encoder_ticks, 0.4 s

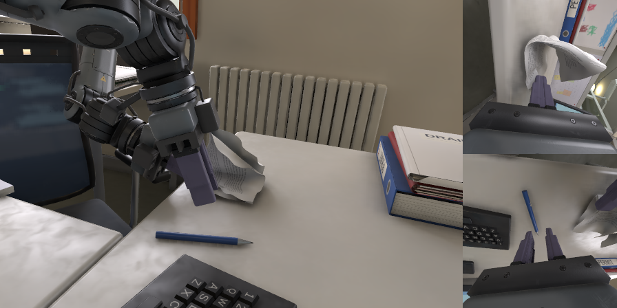R joints 20 25 -43 85 -41 -59 75, 504 -146 74, 35 4 -94, -14 99 0, 26. L joints 27 2 -114 47 61 -39 -24, 466 -13 29, 93 -12 -34, 33 -5 94, 0. Torso joints 530. Base. Camera 599 -557 291, -14 92 -36, 98 18 7
2281,2332,1561,3011,1584,1382,2904,26,2353,2067,749,2580,2737,1608,1775,0,530,0,0,2048

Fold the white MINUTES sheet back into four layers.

2281,2332,1561,3011,1584,1382,2904,26,2330,2037,755,2500,2713,1639,1816,0,530,0,0,2048
